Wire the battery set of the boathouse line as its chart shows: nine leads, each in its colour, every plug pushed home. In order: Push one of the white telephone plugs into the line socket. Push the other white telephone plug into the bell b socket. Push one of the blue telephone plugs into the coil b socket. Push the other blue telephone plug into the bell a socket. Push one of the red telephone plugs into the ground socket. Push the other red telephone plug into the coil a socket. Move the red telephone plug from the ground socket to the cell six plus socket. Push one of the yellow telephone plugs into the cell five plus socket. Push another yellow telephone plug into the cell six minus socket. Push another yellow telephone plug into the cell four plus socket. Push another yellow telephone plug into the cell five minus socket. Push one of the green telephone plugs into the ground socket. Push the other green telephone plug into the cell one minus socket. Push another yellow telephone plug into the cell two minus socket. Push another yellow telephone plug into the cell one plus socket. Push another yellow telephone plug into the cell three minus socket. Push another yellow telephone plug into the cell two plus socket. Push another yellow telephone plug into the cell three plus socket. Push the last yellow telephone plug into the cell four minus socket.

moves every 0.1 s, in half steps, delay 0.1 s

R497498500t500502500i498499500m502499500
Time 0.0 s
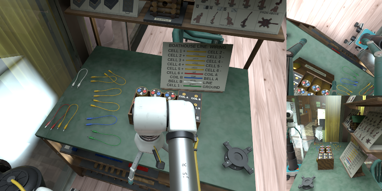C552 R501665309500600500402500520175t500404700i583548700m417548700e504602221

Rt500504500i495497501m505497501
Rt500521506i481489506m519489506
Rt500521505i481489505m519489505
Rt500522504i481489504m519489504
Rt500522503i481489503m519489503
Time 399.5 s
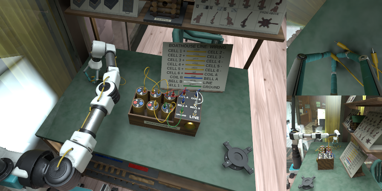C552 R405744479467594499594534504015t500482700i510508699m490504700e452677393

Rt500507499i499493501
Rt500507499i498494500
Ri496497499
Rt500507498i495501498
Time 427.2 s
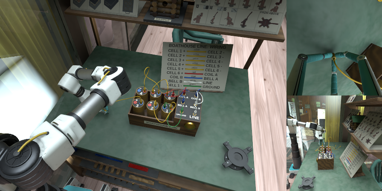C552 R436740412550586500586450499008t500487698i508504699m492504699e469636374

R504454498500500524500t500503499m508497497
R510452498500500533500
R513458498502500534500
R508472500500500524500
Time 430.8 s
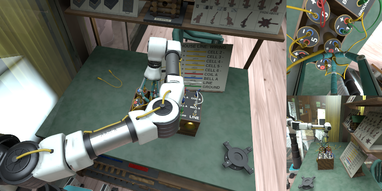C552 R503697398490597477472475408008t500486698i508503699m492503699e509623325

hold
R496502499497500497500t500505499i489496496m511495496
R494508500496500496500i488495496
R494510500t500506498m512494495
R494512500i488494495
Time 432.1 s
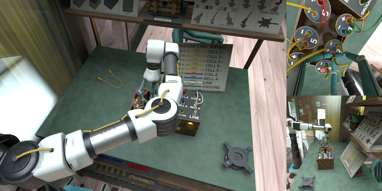C552 R503701398491596475471473408007t500487698i507504699m492503699e509624327

R499506499t500507498i487493495m514493495
R500512497
R500514497
R500514497m514493494
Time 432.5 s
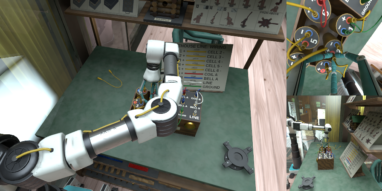C552 R503702398491596475471473408007t500488698i507504699m492504699e509624327

hold
hold
hold
R500504500496500502500t500512496i480488490m522489490
R501504501494500503500t500518493i472483485m529484485
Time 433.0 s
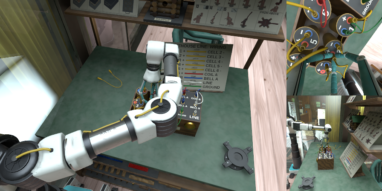C552 R503703398491596475471473408007t500488698i507505699m492504699e509624327

R501506501t500519493m530484485
Ri472483485
R500510497
R500514497
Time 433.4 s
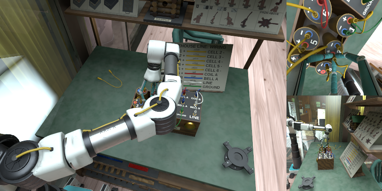C552 R503703398490596473471471409006t500489697i506505699m492504699e508625329

R500518497
R500522497
R501524496
R501526496
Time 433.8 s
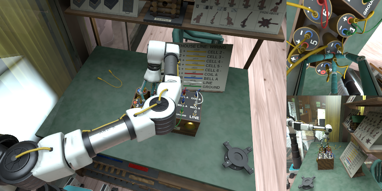C552 R503703398490596473471471409006t500490697i506506699m492505699e508625329

hold
R501518496
hold
hold
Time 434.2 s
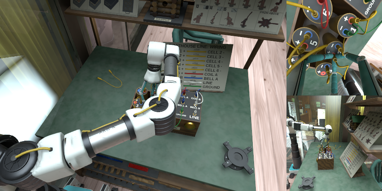C552 R503705398490596473472471409006t500491696i506506699m492505699e508625329

R501506496t500514495i476483487m526484487
R501498496t500505499i489491494m513492494
R501496496t500494502i505500499m497501499
R501496496t500491503i511504501m492505500
R500486494511500497500t500490502i512504501m492505500
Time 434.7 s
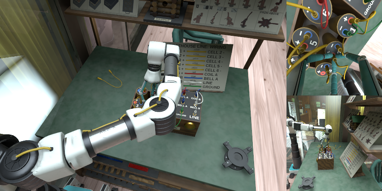C552 R504704398490596472472471409011t500487698i507507698m489506699e508625329

R495472493521498492500t500495502i511504502m494504501
R494458489529498489500t500499500i508502501m498501500
R491448486531500487500
R491442486529500489500i503499500m501500500
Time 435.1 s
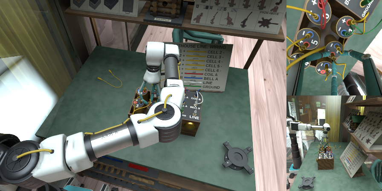C552 R504700398495598483471483406029t500480700i520512700m483510699e511624322

R491436486522500490500i500499500
R492430485515500495500i497499500
R492428482508500497500i496499500
R492426482506500497500i496499500
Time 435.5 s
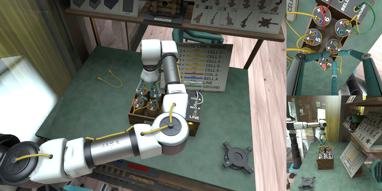C552 R503690397500600496471496404028t500480699i520511700m483510699e513622311

R492426482506500497500
R492424482506500497500e502482480
R494424483e501480484
R492424482504500498500
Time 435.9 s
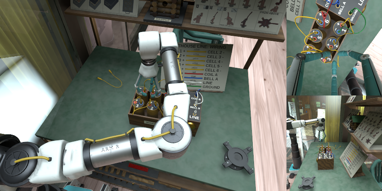C552 R503678394501600500471500404026t500480699i517510700m483510699e514620307

R494426483504500498500
R494430483504500498500
R494440483504500498500
R494460489
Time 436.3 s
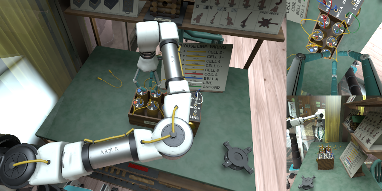C552 R502666392502600503470503405026t500480699i517510700m483510699e514617305

hold
hold
R497496500
hold
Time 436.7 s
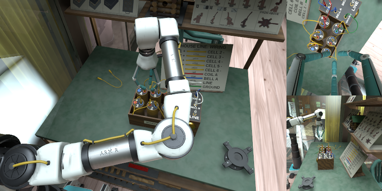C552 R502663391502600504470504405026t500480699i517510700m483510699e514616304

hold
R473504524501488501500t500502500i497498499m502498500
R446512553504476504500t500508498i488493496m511494497
R419520583506464505500t500502499i497498499m503498499
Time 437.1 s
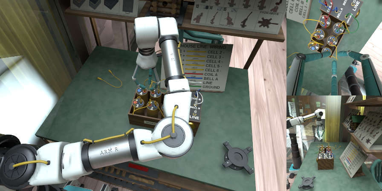C552 R501663393502600504473504404023t500482699i515509699m485509699e514616305

R405524598509458505500t500499501i503502501m498501501
R399524605510456507500e478496583
R397526607513454506500t500499501i503502501e474496585
R397526607515454508500e470496586
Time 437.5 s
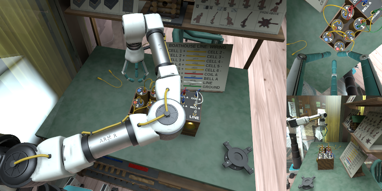C552 R485667409497600508496508400022t500482700i515509699m485508700e511614318

R397526607515454508500
R397526607516454506500
R397526607517454505500
R397526607517454505500
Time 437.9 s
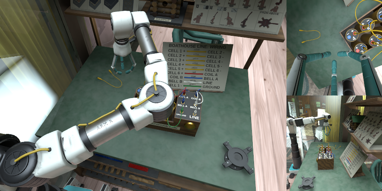C552 R468671428490599513523515404022t500483700i515509699m485509700e505614334

R397526607516454504500
R397526607517456502500
R397526607520456502500
R397526607520456502500
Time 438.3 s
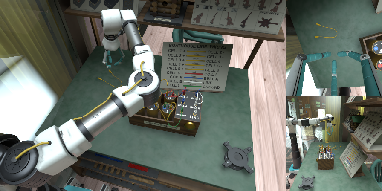C552 R451676447484597518546524415022t500483700i515509699m485509700e496616349

R399526605520456502500
R397526607521456500500
R397526607523456499500
R401526602523458499500
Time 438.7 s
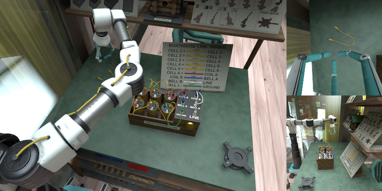C552 R434680465478595523566532432022t500483700i515509699m485509700e484620364

R407524596523462499500
R423518579520468499500
R442514558514476499500
R465506533
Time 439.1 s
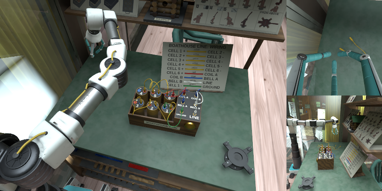C552 R419684481472592528579538452022t500483700i515509699m485509700e468625375

hold
hold
R497498497503500500500
hold
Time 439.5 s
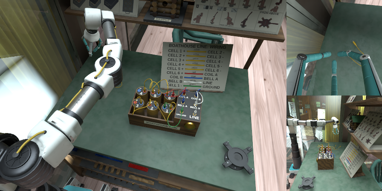C552 R416685485471591529581539456022t500483700i515509699m485509700e463626378

hold
hold
Re497490503
hold
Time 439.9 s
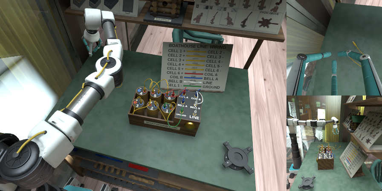C552 R416685485471591530581540457022t500483700i515509699m485509700e464626378

Re494460500
Re494458500
Re494458500
Re492428500
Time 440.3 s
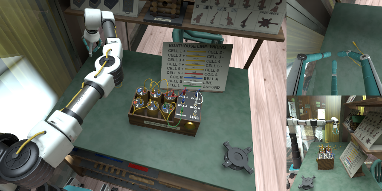C552 R416685485471591530581540457022t500483700i515509699m485509700e464624378

Re490424499
Re489440498
Re489456498
Re485462502
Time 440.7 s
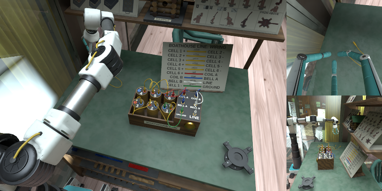C552 R416685485471591530581540457022t500483700i515509699m485509700e463613377

Re485468502
R497498497
hold
hold
